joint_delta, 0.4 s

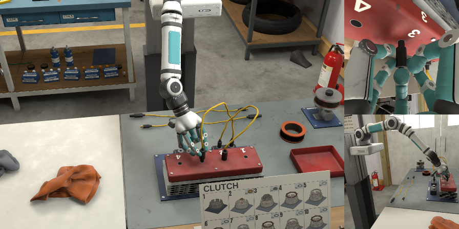R joints 9 73 64 63 30 -135, 831 -7 168, 49 37 -79, 14 86 49, 29, tips 0 -31 147, 26 -8 108, 10 12 152, 12 -17 93, -16 -7 152. Torso joints 924. Base. Camera 1893 -261 1164, -79 11 -61, 14 99 0

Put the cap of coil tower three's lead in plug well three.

R502504502509498489485t500499501i500500500m489490494r500500500l513508493 B500500500
